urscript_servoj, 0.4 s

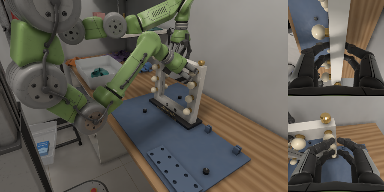R joints -13 -18 42 106 138 92 -104, 578 -148 1098, 81 -7 -58, -9 -100 0, 3, tips 19 -9 146, 18 10 147, -18 10 146, -18 -10 146. L joints -19 45 39 29 124 142 -33, 642 4 1105, 4 0 -100, 100 5 4, 26, tips 19 23 144, 18 -19 144, -18 -19 144, -18 24 145. Torso joints 790. Base. Camera 40 -646 1391, 46 74 -50, 86 -52 2
servoj([-0.2231, -0.3193, 0.7299, 1.8546, 2.4058, 1.6139, -1.8067]) # right
rq_move(248) # right
set_thumb([0.019, -0.009, 0.146]) # right
set_index([0.018, 0.010, 0.147]) # right
set_middle([-0.018, 0.010, 0.146]) # right
set_ring([-0.018, -0.010, 0.146]) # right
servoj([-0.3341, 0.7824, 0.6734, 0.5029, 2.1644, 2.4767, -0.5842]) # left
rq_move(202) # left
set_thumb([0.019, 0.023, 0.144]) # left
set_index([0.018, -0.019, 0.144]) # left
set_middle([-0.018, -0.019, 0.144]) # left
set_ring([-0.018, 0.024, 0.145]) # left
set_torso([0.790])
set_base([0.000, 0.000, 0.0000])

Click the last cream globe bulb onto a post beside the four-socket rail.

servoj([-0.2238, -0.3158, 0.7323, 1.8497, 2.4035, 1.6197, -1.8101]) # right
rq_move(235) # right
set_thumb([0.018, -0.014, 0.147]) # right
set_index([0.018, 0.011, 0.147]) # right
set_middle([-0.018, 0.012, 0.147]) # right
set_ring([-0.018, -0.012, 0.146]) # right
servoj([-0.3344, 0.7883, 0.6674, 0.5014, 2.1667, 2.4746, -0.5819]) # left
rq_move(231) # left
set_thumb([0.018, -0.016, 0.122]) # left
set_index([0.018, 0.030, 0.108]) # left
set_middle([-0.018, 0.030, 0.110]) # left
set_ring([-0.018, -0.029, 0.108]) # left
set_torso([0.789])
set_base([0.000, 0.000, -0.0002])
